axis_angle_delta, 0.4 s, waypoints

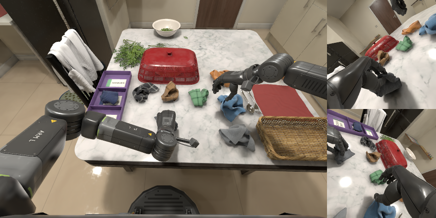R 502 -254 179, 0 1 -100, 77 64 1, 44, tips 15 18 124, 21 76 125, 4 77 125, -12 77 122, -27 79 109. L 432 -32 68, 42 -3 -91, -90 8 -42, 2, tips 16 -40 123, 27 -54 126, 4 -60 126, -13 -51 122, -27 -52 109. Base. Head 0 52. Camera 78 -2 643, 60 0 -80, 0 -100 0

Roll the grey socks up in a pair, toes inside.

right position: 0.0 0.0 0.0; rotation: -0.91 -0.41 -0.01 0.1; thumb: 0.0 0.0 0.0; index: 0.0 -0.1 0.0; middle: 0.0 0.0 0.0; ring: 0.0 -0.1 0.0; little: 0.0 -0.1 0.0
left position: -0.3 0.0 0.0; rotation: 0.08 -0.62 -0.78 1.2; gripper: 0.0; thumb: 0.3 -2.8 -1.4; index: -0.7 1.8 -0.9; middle: 0.1 1.0 -0.5; ring: 0.0 0.0 0.0; little: 0.0 -0.1 0.0
base: 0.0 0.0 0.0
head: -0.1 -0.1
